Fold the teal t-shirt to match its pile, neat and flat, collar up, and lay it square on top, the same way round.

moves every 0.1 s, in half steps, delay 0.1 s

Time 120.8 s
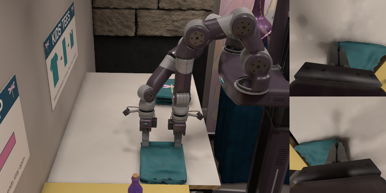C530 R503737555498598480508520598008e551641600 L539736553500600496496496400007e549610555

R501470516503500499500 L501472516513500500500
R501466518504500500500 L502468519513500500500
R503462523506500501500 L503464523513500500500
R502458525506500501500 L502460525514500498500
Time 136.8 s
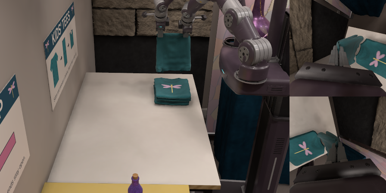C530 R525670720504588547504453588007e574574677 L561670719505579561500561421007e583588629

hold
hold
hold
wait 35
R500506500 L500506500
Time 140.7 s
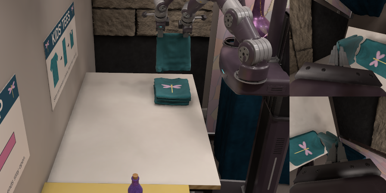C530 R525670720504588547504453588007e574574677 L561670719505579561500561421007e583588629

R497516501500500500500 L497516501503498499500
R497520503497500501500 L497520503
R496520505 L496520505504500500500
R497522503 L497522503504500500500
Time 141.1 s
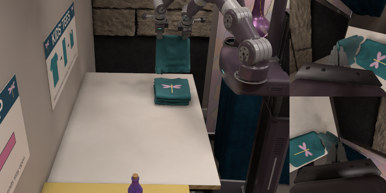C530 R524674720504589545505454589007e572576678 L560674720505578562501562422007e582590631

R497522501498498499500 L497522501504500500500
R496520498497498501500 L497522501504500500500
R496522498497500501500 L497522501507500499500
R498520499497500501500 L498520499
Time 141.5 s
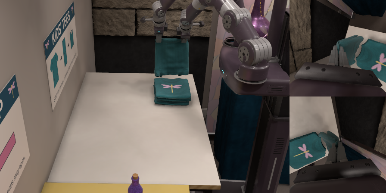C530 R523680721503590544504456590007e569579679 L559680721505577564501564423007e581594632

R499520497497500501500 L498518499504500500500
R501518494497498501500 L502516496
R501514487496498500500 L503516488498498499500
R503512479493500501500 L503514479496498500500
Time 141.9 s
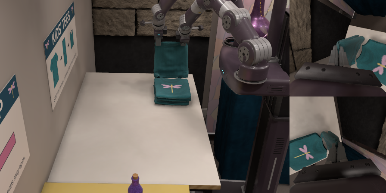C530 R522684721503591542503458591007e567581680 L558684721506575566501566425007e579597633

R503512469493500501500 L502512470493500501500
R503512460493500501500 L502512461491500500500
R502512457494498499500 L503512455491500500500
R500514456494498499500 L502514457493500501500
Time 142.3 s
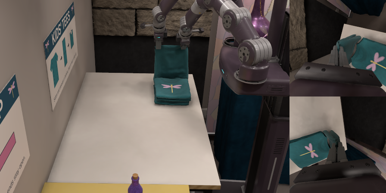C530 R523687714503593537504463593007e566582679 L558687714505579561502561421007e579596632

R502516457493500501500 L503516460494500499500
R504518458493500501500 L503520460494500499500
R503520460493500501500 L503522460496500500500
R502522457493498501500 L504524458496498500500
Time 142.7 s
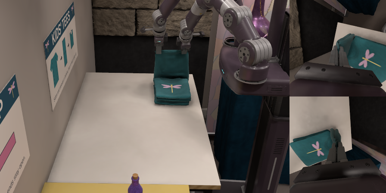C530 R523691705503595532503468595007e565583676 L558691706505582558502558418007e578594630

R502524457493498501500 L504524458496498500500
R502526457491500500500 L504526458496500500500
R502528457491500500500 L502528457496500500500
R502528457493500501500 L502530457496500500500
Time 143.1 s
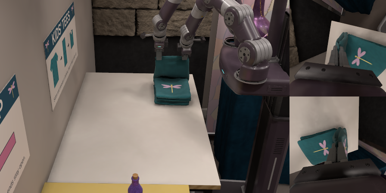C530 R523698696502596526503474596007e562586673 L559698696505584555502554416007e577594628

R503528460493500501500 L503528460496500500500
R502528461493500501500 L503530460
R502530461493498501500 L502530461
R502530461493500501500 L502532461
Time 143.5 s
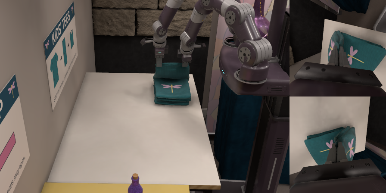C530 R523704688502597522503477597007e560588671 L559704689505585553502553415007e576595626

R502530461493500501500 L502532461497500501500
R504532462493500501500 L504532462
R503530464495500502500 L503530464
R502528466495500502500 L502528466
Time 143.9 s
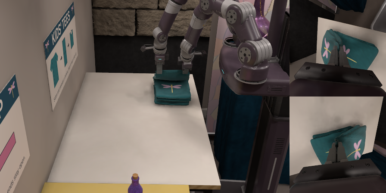C530 R523711681501598518503482598007e557593668 L559711681504585552502552414007e575599624

R500526467493500501500 L501526468502498501500
R501526468493500501500 L501528468504498500500
R502524470493500501500 L501526470507500499500
R502522470493500501500 L502524470507500499500
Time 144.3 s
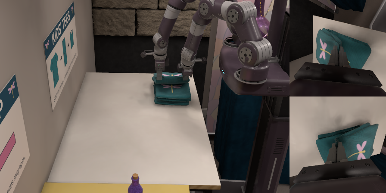C530 R523718673501599513503487599007e554598665 L559718674505584554503554416007e573605620

R502520472493500501500 L502520472506500501500
R503518475 L503518475508500501500
R502514477495500502500 L502514477509500500500
R503512479 L501514478
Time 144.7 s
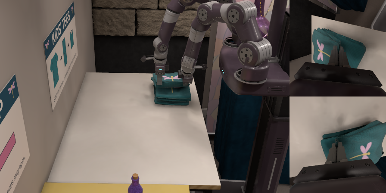C530 R523722669500599510503490599007e552600663 L559722670505581558503558419007e572609618

R503510479496500500500 L502512481504500500500
R502510481496500500500 L502510481504500500500
R501508483496500500500 L501508483506500501500
R502506486 L503508484504500500500
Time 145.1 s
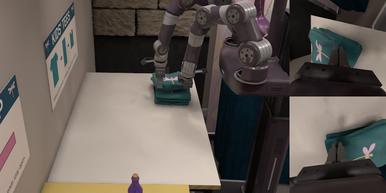C530 R523725665500600507503493600007e551602662 L559724666505579561503561421007e570612615

R502506486497500501500 L502506486504500500500
R502506486 L501504487504500500500
R501504487497500501500 L502502490504500500500
hold
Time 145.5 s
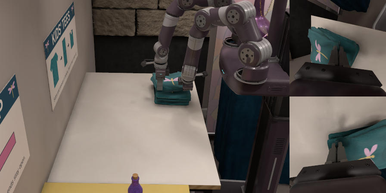C530 R523726663500600506503494600007e551604660 L559726663505577564503564423007e569614613

R502500496498500499500 L502500496
hold
hold
hold
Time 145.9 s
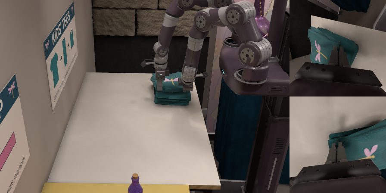C530 R523726662500600505503495600007e551604660 L559726663505577564503564423007e569614613

hold
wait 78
R503500497502500501500 L502500495
R502502495504500500500 L503500493
R503502493507502499500 L502500490500502500500
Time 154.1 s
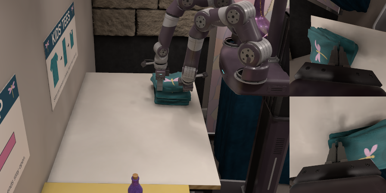C530 R523726662500600506503494600007e551604660 L559726662505577564503564423007e569614613

R504504491509502500500 L502500490
R503504488512502499500 L503502488501502503500
R504504491512502499500 L501502487
R504504491512502499500 L501502487
